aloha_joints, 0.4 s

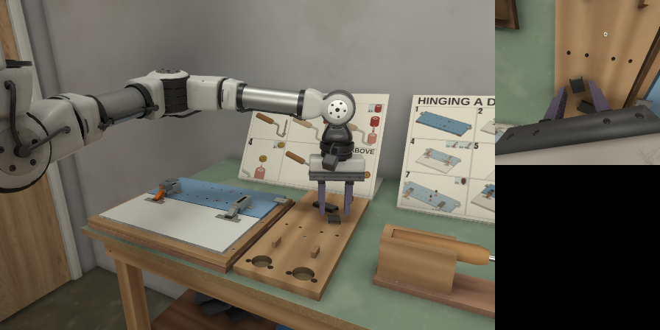R joints -9 97 97 87 83 83 83, 717 -316 31, 0 0 -100, -36 93 -1, 42. Torso joints 629. Base. Camera 65 -495 344, 81 50 -30, 51 -86 -4
[-0.165, 1.696, 1.701, 1.516, 1.440, 1.444, 1.440, 0.38, 0.629, 0.000, 0.000, 0.000]

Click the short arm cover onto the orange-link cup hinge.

[-0.164, 1.689, 1.707, 1.514, 1.446, 1.437, 1.440, 0.38, 0.629, 0.000, 0.000, 0.000]
